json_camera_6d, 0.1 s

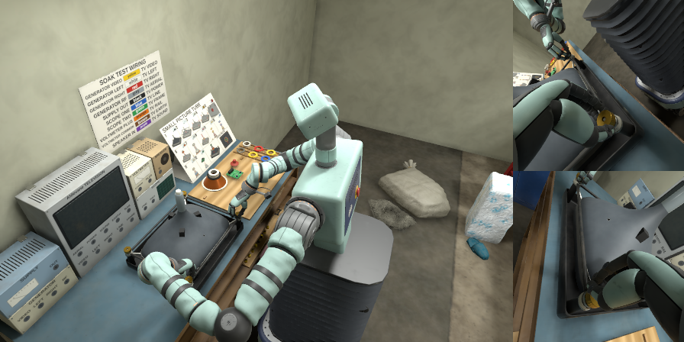R -71 177 1354, -1 78 62, -91 26 -34, 0, tips 22 43 98, 19 47 103, 6 53 105. L -229 360 1128, 0 77 64, -50 55 -67, 16, tips 14 -25 104, 19 -55 106, 5 -53 104. Base. Camera 1868, 0 -78 -63
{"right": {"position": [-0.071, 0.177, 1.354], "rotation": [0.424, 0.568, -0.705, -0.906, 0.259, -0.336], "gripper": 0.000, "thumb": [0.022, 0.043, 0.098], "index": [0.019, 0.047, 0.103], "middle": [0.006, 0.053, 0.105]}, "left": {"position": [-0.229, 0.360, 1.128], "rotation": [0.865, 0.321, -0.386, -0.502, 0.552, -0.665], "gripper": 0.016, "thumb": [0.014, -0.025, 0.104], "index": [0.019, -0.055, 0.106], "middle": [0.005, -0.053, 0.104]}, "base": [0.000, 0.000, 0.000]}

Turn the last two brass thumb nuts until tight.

{"right": {"position": [-0.072, 0.174, 1.358], "rotation": [0.421, 0.575, -0.701, -0.907, 0.259, -0.333], "gripper": 0.000, "thumb": [0.017, 0.045, 0.097], "index": [0.018, 0.042, 0.102], "middle": [0.005, 0.042, 0.101]}, "left": {"position": [-0.227, 0.360, 1.127], "rotation": [0.865, 0.318, -0.388, -0.502, 0.548, -0.669], "gripper": 0.001, "thumb": [0.014, -0.034, 0.101], "index": [0.019, -0.049, 0.104], "middle": [0.005, -0.049, 0.103]}, "base": [0.000, 0.000, 0.000]}
